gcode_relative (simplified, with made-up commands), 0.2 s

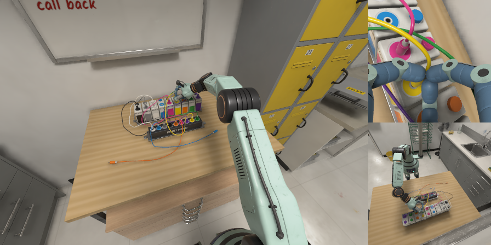R 783 -4 147, 57 57 -59, 71 -70 2, 2, tips 0 -14 133, 6 1 134, -7 4 131. Base. Camera 48 185 647, 68 -23 -70, -32 -95 0

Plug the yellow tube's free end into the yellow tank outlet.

G91 G1 X-0.7 Y-0.6 Z-0.5 A0.2 B0.5 C-0.1 S0.0
